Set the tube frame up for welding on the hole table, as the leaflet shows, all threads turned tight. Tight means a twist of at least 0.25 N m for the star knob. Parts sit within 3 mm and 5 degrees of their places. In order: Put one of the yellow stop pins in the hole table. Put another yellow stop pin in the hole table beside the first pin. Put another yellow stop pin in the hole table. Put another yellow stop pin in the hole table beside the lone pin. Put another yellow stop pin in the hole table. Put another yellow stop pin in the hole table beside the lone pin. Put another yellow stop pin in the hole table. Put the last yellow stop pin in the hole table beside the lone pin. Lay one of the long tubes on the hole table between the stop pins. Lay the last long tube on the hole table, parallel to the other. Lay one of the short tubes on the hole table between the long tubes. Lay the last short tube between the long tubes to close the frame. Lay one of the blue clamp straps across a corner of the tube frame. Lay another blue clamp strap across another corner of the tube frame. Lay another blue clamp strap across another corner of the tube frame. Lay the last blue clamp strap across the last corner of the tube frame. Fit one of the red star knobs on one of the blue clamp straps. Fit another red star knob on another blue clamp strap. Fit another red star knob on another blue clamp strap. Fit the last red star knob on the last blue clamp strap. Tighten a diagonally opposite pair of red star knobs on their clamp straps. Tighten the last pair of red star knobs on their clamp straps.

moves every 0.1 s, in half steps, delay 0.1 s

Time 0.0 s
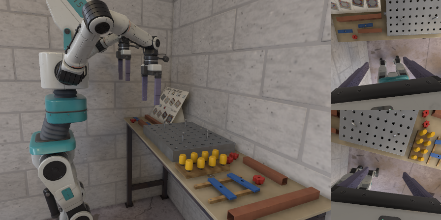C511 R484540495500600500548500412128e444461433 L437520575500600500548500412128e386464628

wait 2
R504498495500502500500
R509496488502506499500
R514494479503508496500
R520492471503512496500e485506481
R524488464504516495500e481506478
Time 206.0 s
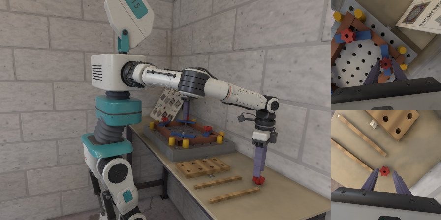C511 R593596436500600500556500583052e523511416 L536579583500600501535499594041e472507621

R502498495500446500500
R503498496501452502500
R501500497501466502500 L500504500498500501500
R502500499500482500500
hold
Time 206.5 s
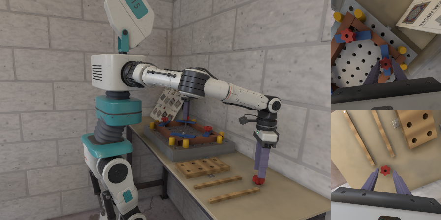C511 R593596435499600500517500599052e523511416 L536579583500600501535500594041e472507621

hold
R500500500
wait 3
R500518500
R499536498
R499540498
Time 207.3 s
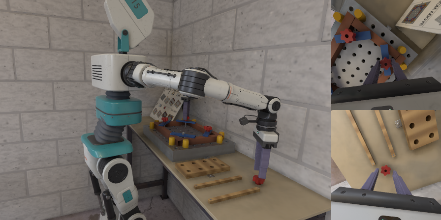C511 R593597435500600500514500599052e523511416 L536579583500600501535500594041e472507621

R500532500
R500518500
hold
hold
R501500502500498500460
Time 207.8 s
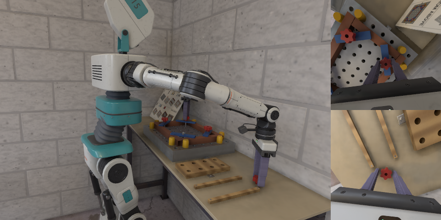C511 R593604435500600500514500599052e524513417 L536579583500600501535499594041e472507621

R501500502500498500460
R500500500500500500460
R500500500500500500460
R500500500500500500490
R500500500500500500490
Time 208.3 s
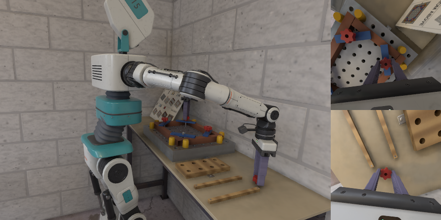C511 R593604435500600500513500599041e524513417 L536579583500600501535499594041e472507621

R502500499500500500490
hold
R501500502
hold
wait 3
R500474500
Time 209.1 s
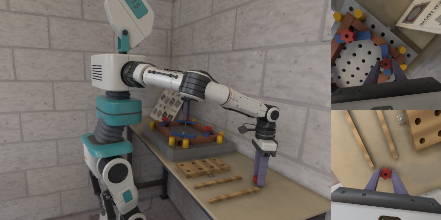C511 R593604435500600500513500599041e524513417 L536579583500600501535500594041e472507621

R500446500
R500420500
R497406504500498500500
R485404518498484501500
R471416534498468501500
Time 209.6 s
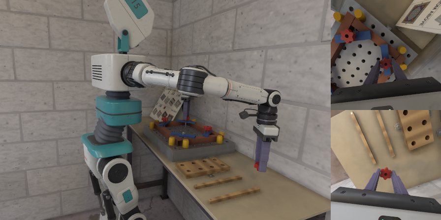C511 R593587435501600500513500599041e521509414 L536579583500600501535500594041e472507621

R454444553501450502500
R440472569501434502500
R433490578501428502500
R431498579501426502500
R431502579501426502500
